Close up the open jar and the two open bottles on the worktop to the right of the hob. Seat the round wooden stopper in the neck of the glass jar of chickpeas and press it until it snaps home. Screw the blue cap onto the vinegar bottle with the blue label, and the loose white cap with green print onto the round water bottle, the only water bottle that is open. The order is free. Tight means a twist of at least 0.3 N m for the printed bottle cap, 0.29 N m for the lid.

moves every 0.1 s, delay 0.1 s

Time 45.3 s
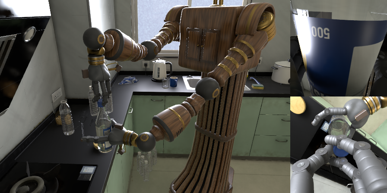C523 R455581431500600499559499420024t500483645i523487639m500525648r477487639e503545498 L445618434407500538462499407119t500575645i523438647m500439647r477440647e565577450

Lt500495500
Lt500494500
Lt500494500
Lt500494500
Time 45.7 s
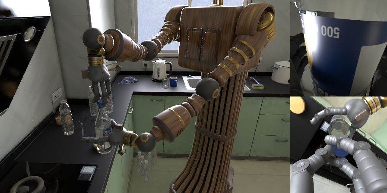C523 R455581430500600499559499420024t500483645i523487639m500525648r477487639e503545498 L445618434407500538462500407117t500571645i523436646m500436647r477437647e565577450

hold
hold
hold
hold
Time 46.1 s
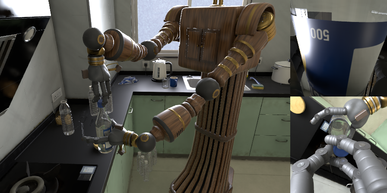C523 R455581430500600499559499420024t500483645i523487639m500525648r477487639e503545498 L445618433407500538462500407111t500565646i523436646m500436647r477437647e565577450

hold
hold
L502498505
L500498506
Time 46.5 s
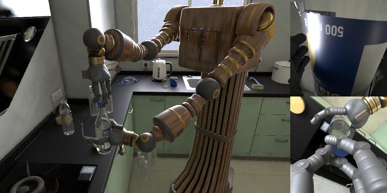C523 R455581430500600499560499420024t500483645i523487639m500525648r477487639e503545498 L446618433407500537463499407111t500565645i523436646m500436647r477437647e565577450

hold
hold
hold
hold
